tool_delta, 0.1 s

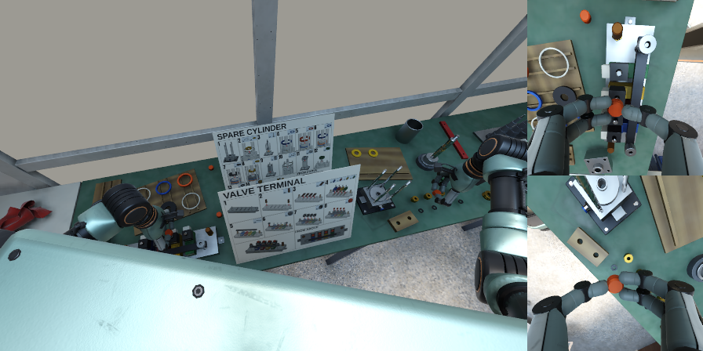R 580 648 309, 0 100 0, 38 0 92, 12, tips 0 -17 130, 12 13 131, -12 12 131. L -293 658 179, -1 100 2, 22 2 -97, 12, tips 0 17 130, 12 -13 131, -12 -12 131. Base. Camera 788, 0 86 51, 100 0 0

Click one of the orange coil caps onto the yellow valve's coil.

R500500500500500500488t500505498i500494497m500497498 L494506499500500500488t500496498i500507496m500504498 B500500500
